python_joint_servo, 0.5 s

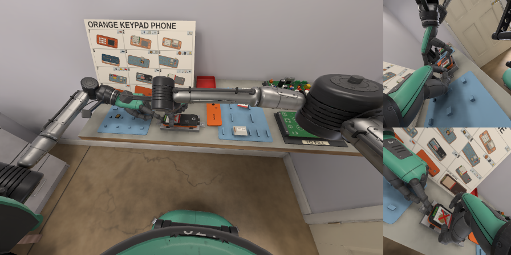R joints 86 9 -92 98 42 -87 90, 470 110 34, 0 -1 -100, 100 2 0, 29, tips 16 16 107, 16 77 108, 6 44 74, -10 40 66, -21 39 60. L joints 34 44 -21 80 109 -85 -83, 484 217 -4, 1 -43 -90, 1 90 -43, 0, tips 33 -78 94, 29 -110 122, 6 -40 64, -10 -38 59, -22 -37 55. Torso joints 241. Base. Head 5 46. Camera 133 10 430, 59 6 -80, 8 -100 -1
right.servo_j([1.509, 0.151, -1.610, 1.704, 0.731, -1.525, 1.570])
right.gripper.move(0.029)
right.move_thumb(0.016, 0.016, 0.107)
right.move_index(0.016, 0.077, 0.108)
right.move_middle(0.006, 0.044, 0.074)
right.move_ring(-0.010, 0.040, 0.066)
right.move_little(-0.021, 0.039, 0.060)
left.servo_j([0.591, 0.761, -0.365, 1.398, 1.903, -1.483, -1.449])
left.gripper.move(0.000)
left.move_thumb(0.033, -0.078, 0.094)
left.move_index(0.029, -0.110, 0.122)
left.move_middle(0.006, -0.040, 0.064)
left.move_ring(-0.010, -0.038, 0.059)
left.move_little(-0.022, -0.037, 0.055)
torso.move(0.241)
base.move(0.000, 0.000, 0.000)
head.move(0.084, 0.804)

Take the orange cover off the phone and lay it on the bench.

right.servo_j([1.496, 0.154, -1.619, 1.703, 0.716, -1.515, 1.576])
right.move_thumb(0.016, 0.016, 0.106)
right.move_index(0.016, 0.077, 0.107)
left.servo_j([0.590, 0.759, -0.380, 1.425, 1.879, -1.459, -1.423])
left.move_thumb(0.033, -0.079, 0.095)
left.move_index(0.028, -0.124, 0.112)
left.move_middle(0.005, -0.040, 0.064)
left.move_little(-0.021, -0.037, 0.055)
